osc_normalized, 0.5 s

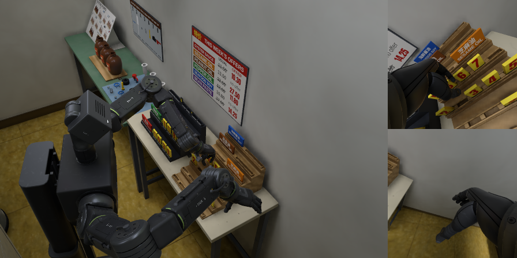R 528 -227 405, 0 0 -100, 100 0 0, 81, tips 13 -10 103, 18 89 104, 3 90 105, -11 90 102, -24 88 86. L 520 202 163, 0 1 -100, -94 -35 -1, 10, tips 13 -23 105, 13 -56 105, 5 -37 62, -8 -34 55, -18 -33 50. Base. Camera 251 -849 1344, 14 73 -67, 98 -19 0

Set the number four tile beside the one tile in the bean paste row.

[0.000, -0.005, -0.001, 0.000, 0.000, 0.000, -1.00, 0.000, 0.000, 0.000, 0.000, 0.000, 0.000, 0.000, 0.000, 0.000, 0.000, 0.000, 0.000, 0.000, 0.000, 0.000, 0.067, -0.292, -0.138, 0.000, 0.000, 0.000, 0.75, 0.000, 0.000, 0.000, 0.000, 0.000, 0.000, 0.000, 0.000, 0.000, 0.000, 0.000, 0.000, 0.000, 0.000, 0.000, 0.000, 0.000, 0.000]
